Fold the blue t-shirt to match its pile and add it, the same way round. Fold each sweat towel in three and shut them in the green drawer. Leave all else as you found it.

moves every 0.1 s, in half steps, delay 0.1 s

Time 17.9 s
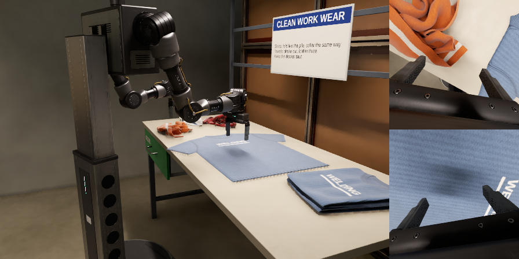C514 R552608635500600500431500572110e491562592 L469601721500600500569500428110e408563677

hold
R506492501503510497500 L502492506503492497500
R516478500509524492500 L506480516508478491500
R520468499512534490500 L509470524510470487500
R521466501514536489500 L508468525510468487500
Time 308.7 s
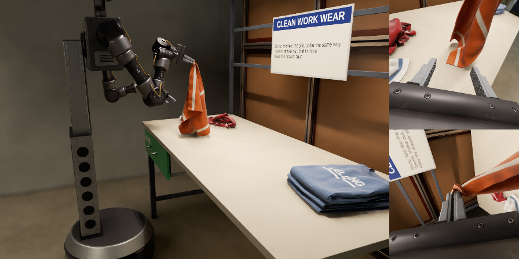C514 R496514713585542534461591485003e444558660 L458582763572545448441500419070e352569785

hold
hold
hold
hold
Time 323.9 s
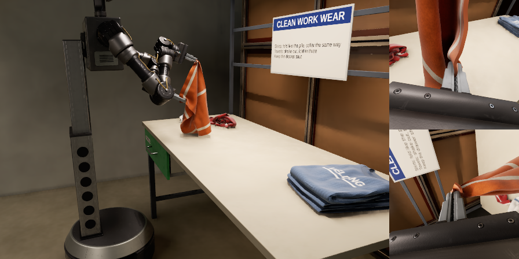C514 R500512711586539534464592486003e456551645 L481569710590541483475516404003e431518785

R521488488503496497500 L487454550527508495500
R516486492 L489456546525508495500
R514488491500498497500 L489460540523508496500e530392493
R515488490500498497500 L489460540525508495500e520374499
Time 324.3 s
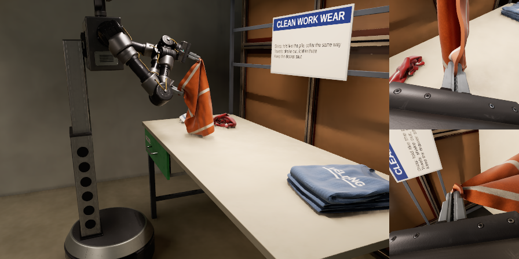C514 R504510709585538536465593486003e454552643 L479561719590541485470533410003e438499787

R518490488 L487454547527508495500e510380515
R521488488503498497500 L492450550530506499500e487436563
R525484492502496496500e492500506 L506442555532506497500e465500617
R526484497e495506522 L517440558533506496500e444550640
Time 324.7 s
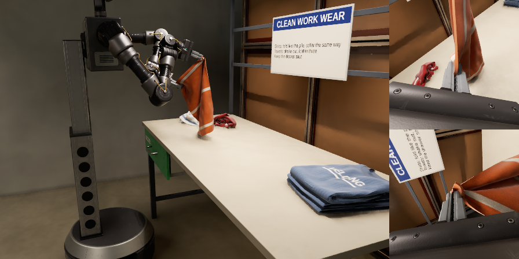C514 R509507706585536538467593486003e454552644 L477550729590541488466552421003e440477790

R526484500500498497500e499504530 L522436557533506493500e434576627
R527482495500498497500e499498530 L527430555535506492500e425592604
R528484490502498499500e497500537 L530430548536506493500e423606574
R530484486502498499500e496496539 L528430547535504492500e428610544
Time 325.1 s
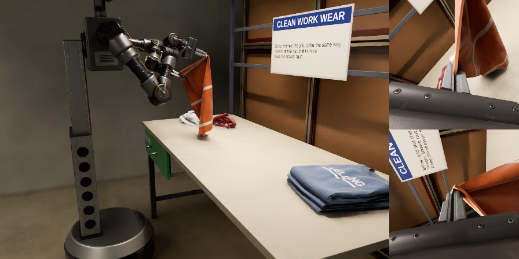C514 R514504706584535541468594484003e452553650 L481538742591540495465570437003e425494818

R529482489500498497500e499496543 L528426547535504492500e439600517
R529484494500498497500e497494544 L534426547533504493500e452602485
R530486499502498496500e497492544 L544430544530502496500
R530490499 L553432539529500494500
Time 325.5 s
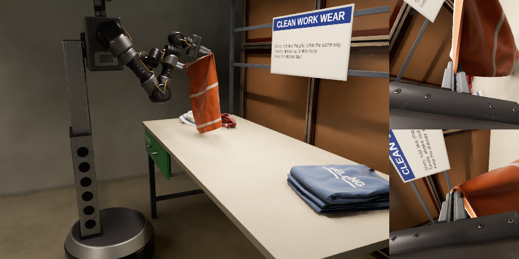C514 R520501704583535543469594484003e451553660 L486524752592538501466584458003e410522821

R530492499500500497500 L556432534529500497500
R530490499500498497500 L555430532529500497500
R528490500502498496500 L551436533527500498500
R527490504502498496500e494478559 L552430538529498497500
